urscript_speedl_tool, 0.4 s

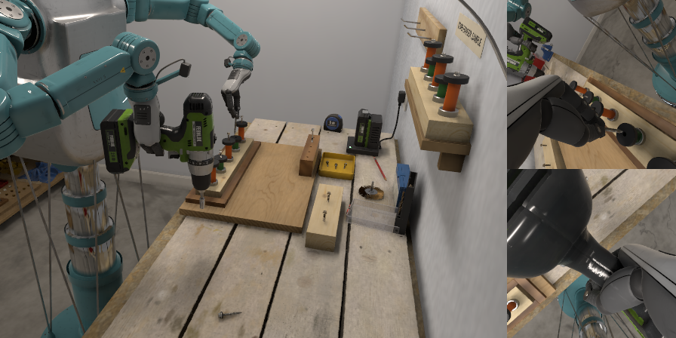R -190 391 922, 9 68 73, -9 74 -67, 0, tips 20 57 110, 21 45 88, 5 37 79. L -42 469 1350, 16 98 -10, 48 1 88, 0, tips 15 -39 124, 21 -47 124, 4 -53 125. Base. Camera 648, 1 44 90, 100 -3 0

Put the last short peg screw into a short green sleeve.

speedl(in_tool([0.000, 0.000, 0.000, 0.00, 0.00, 0.00]), a=5) # right
rq_move(255) # right
set_thumb([0.000, 0.000, 0.000]) # right
set_index([0.000, 0.000, 0.000]) # right
set_middle([0.000, 0.000, 0.000]) # right
speedl(in_tool([0.007, 0.000, 0.023, -0.03, -0.09, 0.01]), a=5) # left
rq_move(255) # left
set_thumb([0.000, 0.000, 0.000]) # left
set_index([0.000, 0.000, 0.000]) # left
set_middle([0.000, 0.000, 0.000]) # left
set_base([0.000, 0.000, 0.000])
